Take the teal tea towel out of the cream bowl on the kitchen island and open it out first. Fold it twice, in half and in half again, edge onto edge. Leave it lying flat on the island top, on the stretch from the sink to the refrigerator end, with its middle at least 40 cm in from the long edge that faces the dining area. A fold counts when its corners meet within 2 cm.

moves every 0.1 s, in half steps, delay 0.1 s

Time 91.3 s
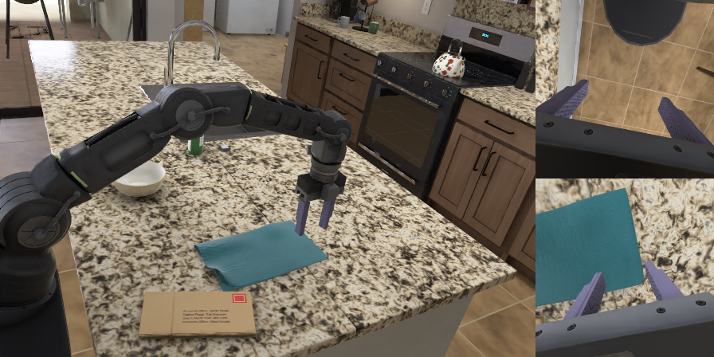C529 R547658473500600500585500553063e470574440 L345622460500600500411500454110e324539380

R429488450500476500460
R423488446500472500460
R422490444500472500467
R424494443500472500500
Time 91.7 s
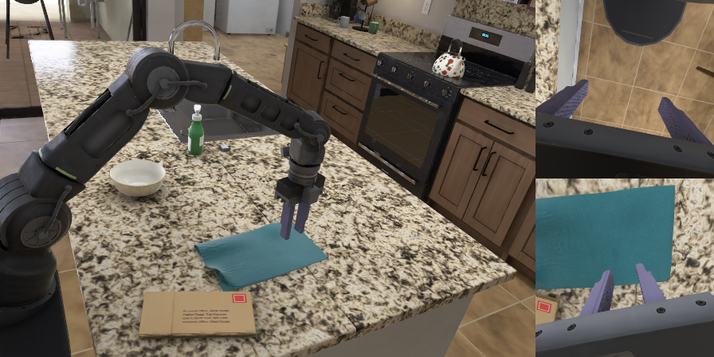C529 R533655464500600500574499567032e459557433 L345622460500600500411500454110e324539380

R425496445499470503500
R425500445499468503500
R424502443499468503500
R424504443498468501500
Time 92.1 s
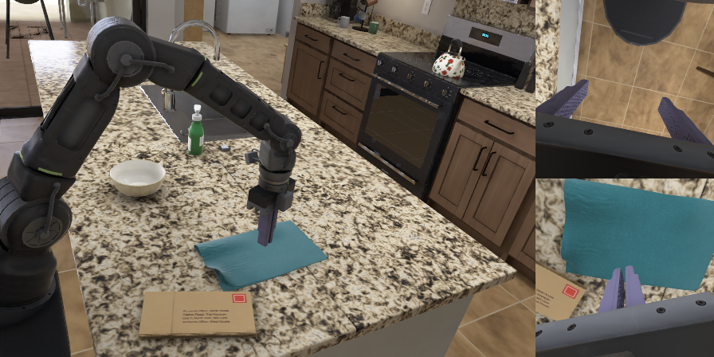C529 R516655452501600501557499582006e447546422 L345622460500600500411500454110e324539380

R427506444498470501500
R439504455499476503500
R458502468501482502500
R478502484
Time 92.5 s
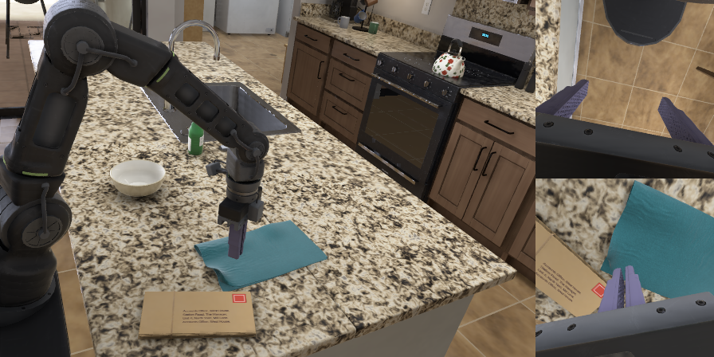C529 R501656440500600500537500593006e437540411 L345622460500600500411500454110e324539380

R492500494498498501500
hold
R499498498
R497500499500500500494
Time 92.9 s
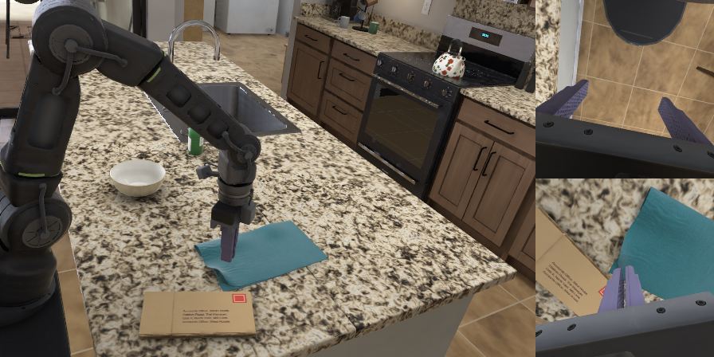C529 R498657439500600500533500594006e436540410 L345622460500600500411500454110e324539380

R493506498
R487516500
R484526501
R482532504
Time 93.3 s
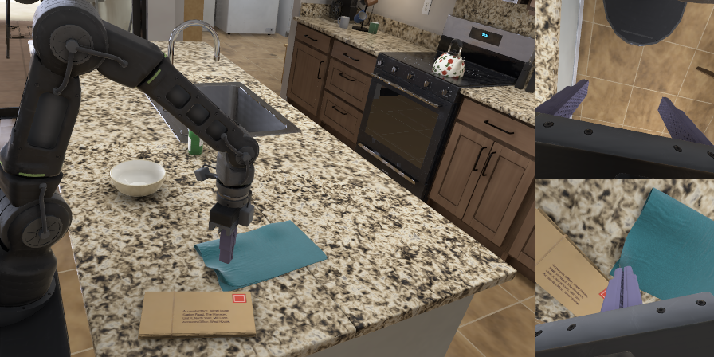C529 R497659439500600500533500594000e436540410 L345622460500600500411500454110e324539380

R487528506
R496520508
R501516510
R503516509
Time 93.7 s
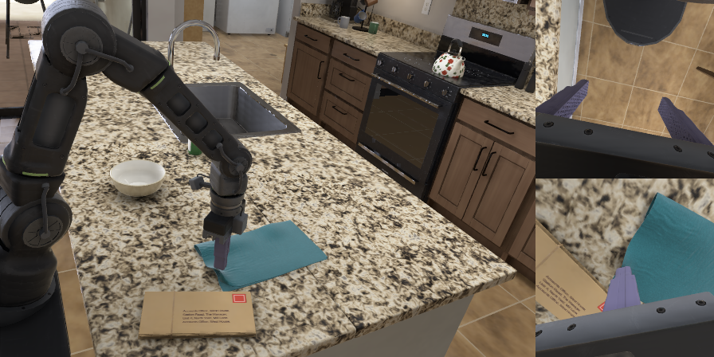C529 R495665440500600500533500594000e438541412 L345622460500600500411500454110e324539380

R502516506
R501516502
R499514496
R497510491
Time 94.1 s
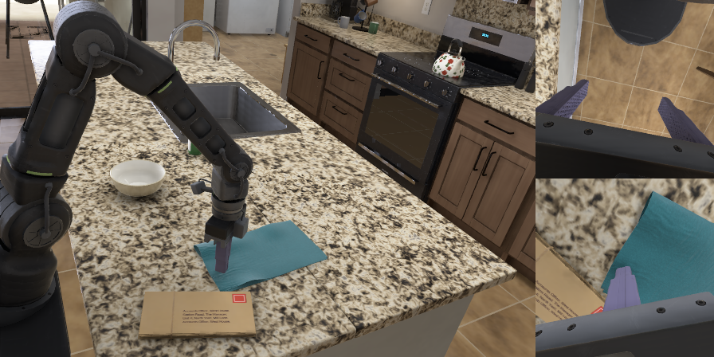C529 R496669442500600500533500594000e441542415 L345622460500600500411500454110e324539380

R497508484
R499506484
R499502484
R499502484
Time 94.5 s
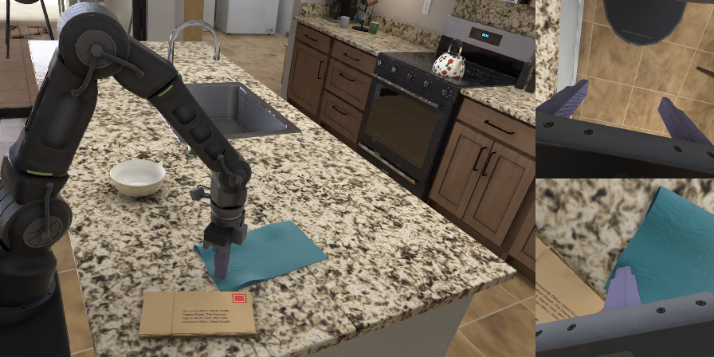C529 R495671439500600500533500594000e441542415 L345622460500600500411500454110e324539380

R499502485
R499502490
R498502494
R499504496
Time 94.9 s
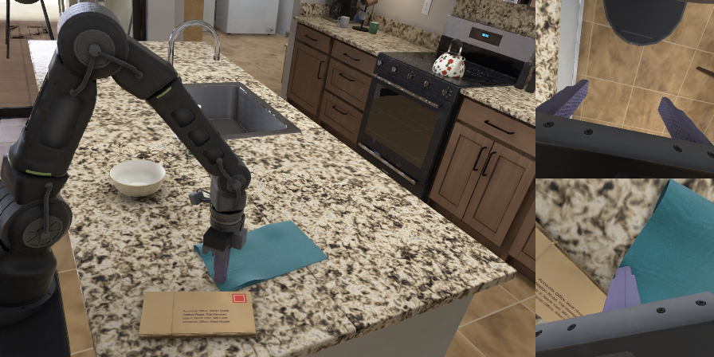C529 R495672437500600500533500594000e441542415 L345622460500600500411500454110e324539380

R499502498
hold
hold
R499490498501500502530
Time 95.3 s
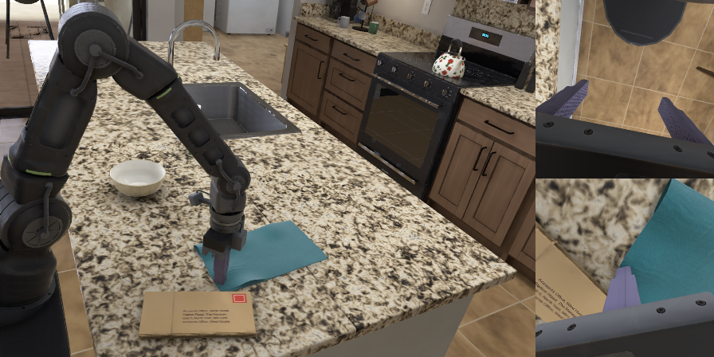C529 R495672437500600500533500594000e442542415 L345622460500600500411500454110e324539380

R502480499
R505468503500502500500
R509458508500502500540
R523458518500506500540
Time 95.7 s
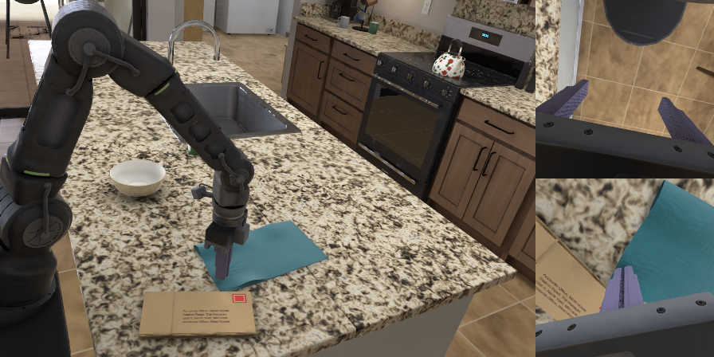C529 R496667437499600500534500594008e440541414 L345622460500600500411500454110e324539380

R539462527500512500540
R547468535500514500540
R547472535500514500533
R539478527500512500500
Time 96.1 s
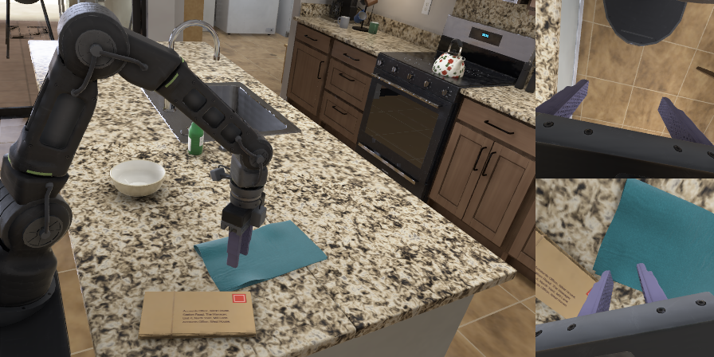C529 R505659444499600500542500591044e441542415 L345622460500600500411500454110e324539380

R527484518502508499500
R513490508
hold
R499498498
